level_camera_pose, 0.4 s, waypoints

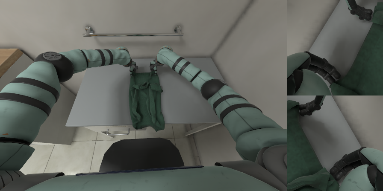R 77 516 504, 6 99 -13, -39 14 91, 37, tips 13 15 104, 18 65 105, 4 64 105. L -75 516 497, -4 99 -13, -29 -14 -95, 37, tips 13 -14 104, 18 -64 105, 4 -64 105. Base. Head -3 52. Camera 733, 1 86 51, 100 -1 0
R519629376506599487461514591037t500500500i500500500m500500500 L481629374496599487471486405037t500500500i500500500m500500500 B500500500 E500500

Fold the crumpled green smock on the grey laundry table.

R520616376502600495460505592037i500499500 L481616374498600496470496405036t500499500i500501500
